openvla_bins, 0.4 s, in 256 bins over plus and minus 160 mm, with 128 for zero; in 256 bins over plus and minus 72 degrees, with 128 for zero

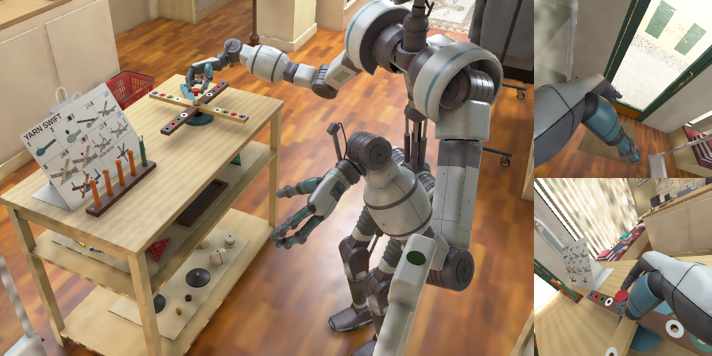R -299 -376 2214, -16 92 -35, -98 -13 12, 15, tips 22 33 153, 23 82 155, 9 56 79. L 32 84 1210, -82 37 43, 8 -68 73, 119, tips 21 14 152, 30 -130 154, 6 -130 154. Base. Camera 1182, 1 -80 -61

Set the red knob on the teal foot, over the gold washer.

128 134 132 128 128 127 0 128 128 128 128 128 128 128 128 128 128 128 128 128 128 128 255 128 128 128 128 128 128 128 128 128 128 128 128
